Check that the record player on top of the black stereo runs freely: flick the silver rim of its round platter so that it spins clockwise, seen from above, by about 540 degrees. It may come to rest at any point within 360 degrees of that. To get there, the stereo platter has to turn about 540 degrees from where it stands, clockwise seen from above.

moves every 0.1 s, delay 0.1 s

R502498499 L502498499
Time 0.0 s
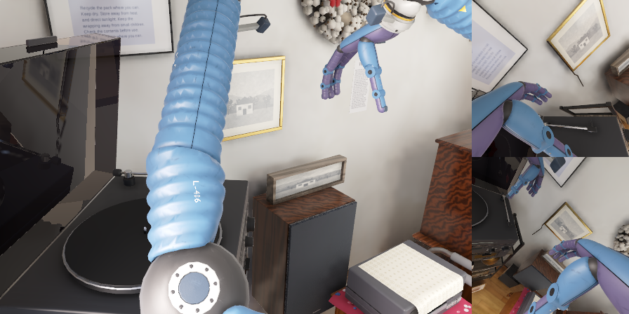C523 R556545428500600500450500587116t515473639i523611642m506611642r489611637e679546423 L483550445500600500550500413116t515527639i523389642m506389642r490388637e489572328

R493505498501497501500
R478516496503492502500
R464527494505487503500
R455534493506484504500
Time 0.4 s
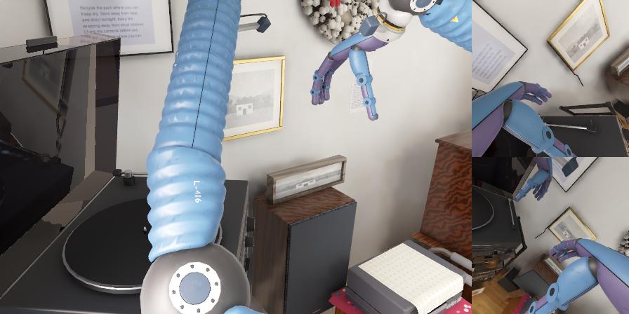C523 R550549427498600503443497582116t515473639i523611642m506611642r489612637e677547425 L483549445500600500550500413116t515527639i523389642m506389642r490388637e489573328

R452539494506482504500
R452542494506482504500
R454544494507482505500
R454545494507482505500
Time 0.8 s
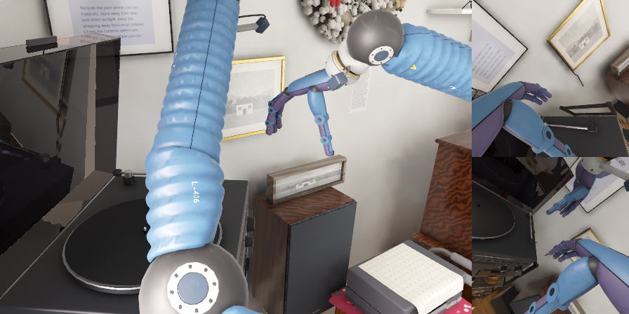C523 R528567425492599511425487565116t515473639i523611642m506611642r489612637e666557430 L482550445500600500550500413116t515527639i523389642m506389642r490388637e489573328

R455547494506481505500e474532514
R456548494506481505500
R461548491506483505500
R469547489506485504500
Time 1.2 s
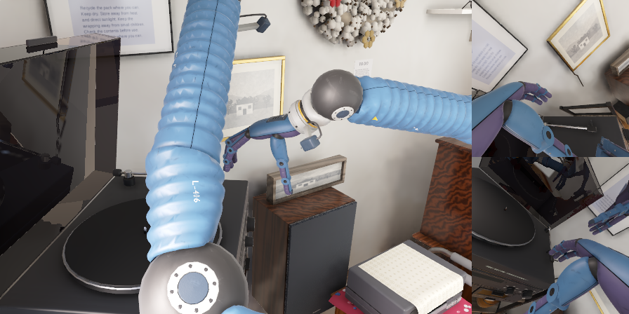C523 R508587423482597517411477540116t515473639i523611642m506611642r489612637e656569435 L483550445500600500550500413116t515527639i523389642m506389642r490388637e489572328

R482537484504489503500
R497523478501494502500
R519509440496484500500
R542501385490462498500
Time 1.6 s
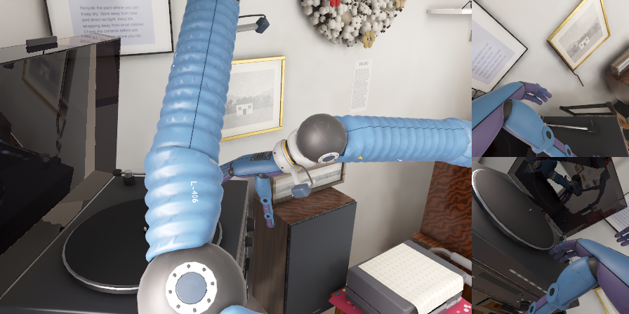C523 R501601415477596517407473525116t515473639i522610642m506611642r489612637e651578439 L482550445500600500550500413116t515527639i523389642m506389642r490388637e489572328

R563498354486445496500
R577501355484440495500i505510498
R577491399487454496500i501502500e493550516 L498500499
R565478456492477497500e512520511
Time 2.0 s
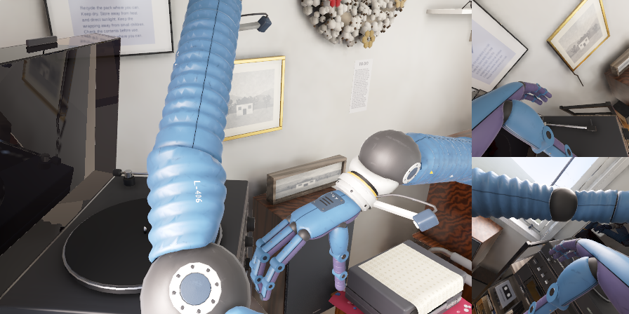C523 R529601357480597484411475461116t515473639i523612642m506611642r490612637e652591445 L482549444500600500550500414116t515527639i523389642m506389642r490388637e489572328

R544477491i499499500e518503507 L504498501
R523486500e509503504 L506496500
Re499506502
hold
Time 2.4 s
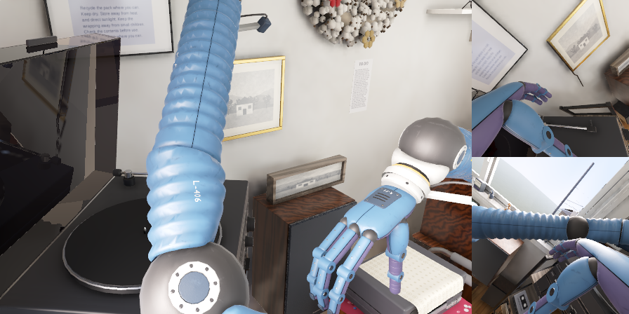C523 R543594351484596478416475452116t515473639i523611642m506611642r490612637e657595448 L483549445500600500550500413116t515527639i523389642m506389642r490388637e489572328

hold
R500499499500500500500
R502498500
L504497500
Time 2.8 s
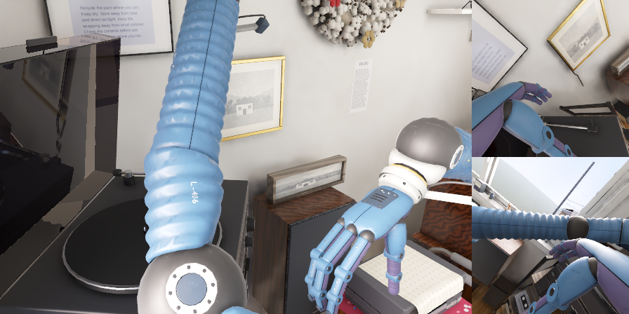C523 R542595351485596477416475452116t515473639i523611642m506611642r490612637e657595448 L482550445500600500550500413116t515527639i523389642m506389642r490388637e489573328

hold
hold
hold
R501499499
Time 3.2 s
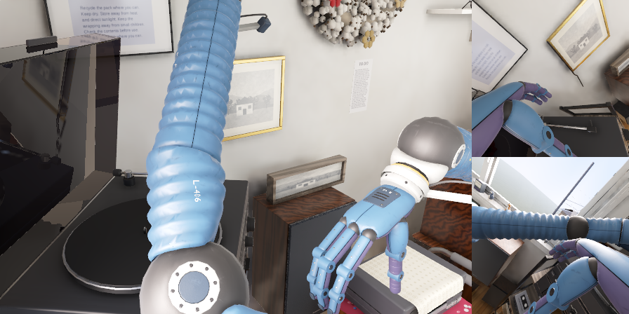C523 R543594351484596477416475452116t515473639i523611642m506611642r490612637e657595448 L483550445500600500550500413116t515527639i523389642m506389642r490388637e489572328

hold
hold
hold
hold
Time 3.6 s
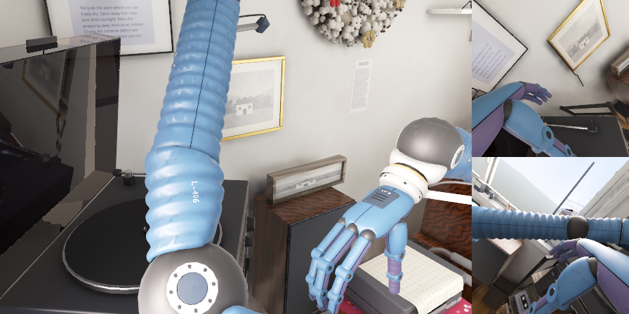C523 R543595351484596477416475452116t515473639i523611642m506611642r490612637e657595448 L482550445500600500550500413116t515527639i523389642m506389642r490388637e489572328

hold
hold
hold
hold
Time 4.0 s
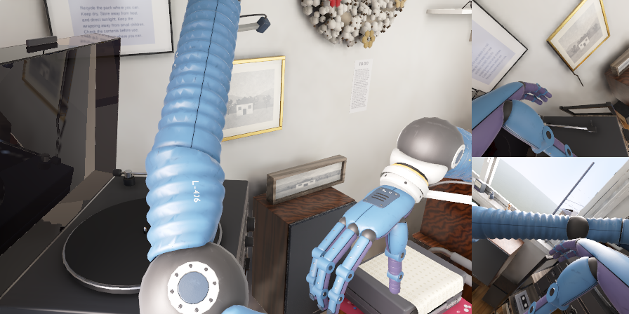C523 R543595351484596477416475452116t515473639i523611642m506611642r490612637e657595448 L483550445500600500550500413116t515527639i523389642m506389642r490388637e489572328

hold
hold
hold
hold
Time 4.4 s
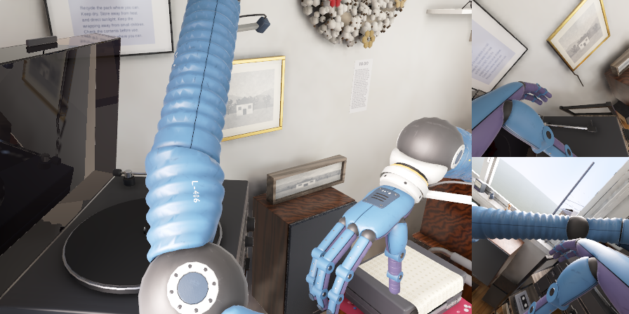C523 R543595351484596477416475452116t515473639i523611642m506611642r490612637e657595448 L482550445500600500550500413116t515527639i523389642m506389642r490388637e489572328

hold
hold
hold
hold
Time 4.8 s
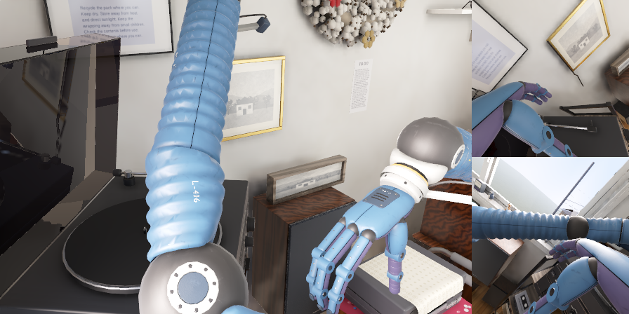C523 R543595351484596477416475452116t515473639i523611642m506611642r490612637e657595448 L482550445500600500550500413116t515527639i523389642m506389642r490388637e489572328

hold
hold
hold
hold
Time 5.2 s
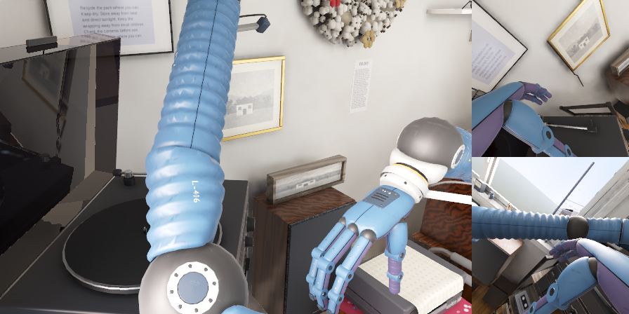C523 R543595351484596477416475452116t515473639i523611642m506611642r490612637e657595448 L482550445500600500550500413116t515527639i523389642m506389642r490388637e489572328

hold
hold
hold
hold
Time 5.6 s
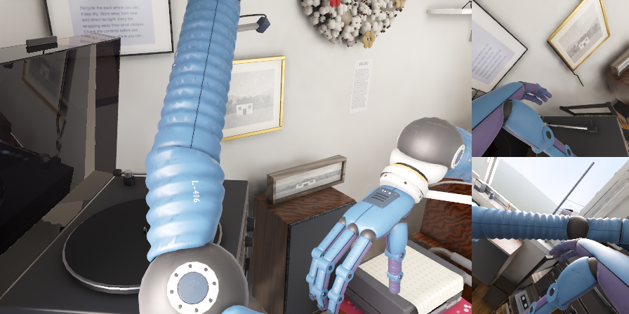C523 R543595351484596477416475452116t515473639i523611642m506611642r490612637e657595448 L482550445500600500550500413116t515527639i523389642m506389642r490388637e489572328

done
